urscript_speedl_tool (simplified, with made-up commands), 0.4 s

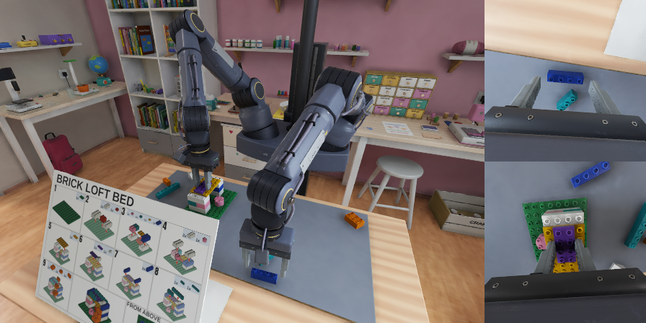R -132 462 631, 0 100 0, -92 0 40, 30. L 51 502 356, 0 100 0, -95 0 30, 77. Base. Camera 557, 0 51 86, 100 0 0

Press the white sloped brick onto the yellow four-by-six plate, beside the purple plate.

right: speedl(in_tool([0.000, 0.000, 0.000, 0.00, 0.00, 0.00]), a=5)
right: rq_move(157)
left: speedl(in_tool([0.000, 0.000, 0.000, 0.00, 0.00, 0.00]), a=5)
left: rq_move(77)
set_base([0.000, 0.000, 0.000])
